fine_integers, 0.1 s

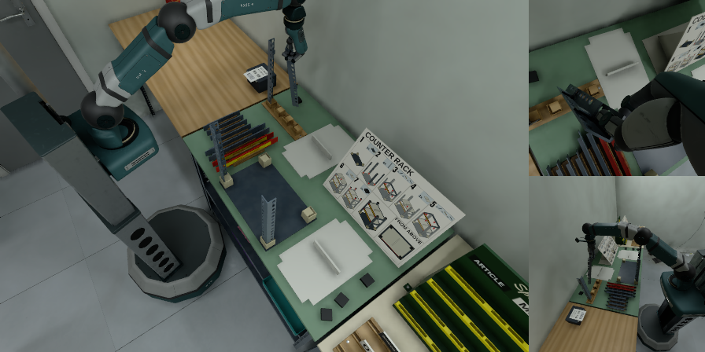R 665 -202 1228, -8 59 -81, 15 -79 -59, 0, tips 37 58 115, 21 43 116, 5 41 112. Base. Camera -94 -798 1908, 40 37 -84, 68 -73 0
66462,-20155,122839,-24993,-2234,432,0,3656,5753,11506,2055,4267,11636,505,4138,11184,0,0,0

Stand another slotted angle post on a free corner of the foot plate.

64076,-24431,123153,-24683,-5903,1422,0,1698,6584,11143,1978,3864,11334,456,4104,11206,-5,0,0
